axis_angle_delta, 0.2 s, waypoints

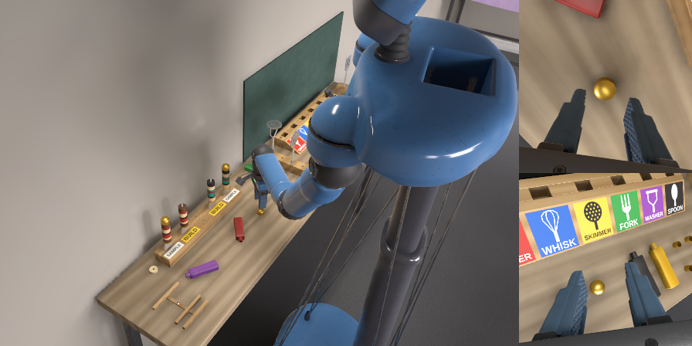R 277 -713 162, 32 -59 -74, -41 -79 45, 41. L 404 -186 65, 1 0 -100, 64 -77 0, 42. Base. Camera -54 1046 1296, 27 -72 -64, -93 -38 3

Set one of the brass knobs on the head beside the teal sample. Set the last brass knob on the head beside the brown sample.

right position: -1.0 -2.2 -3.4; rotation: 0.49 -0.41 -0.77 22.0
left position: 0.0 0.0 0.0
base: 0.0 0.0 0.0
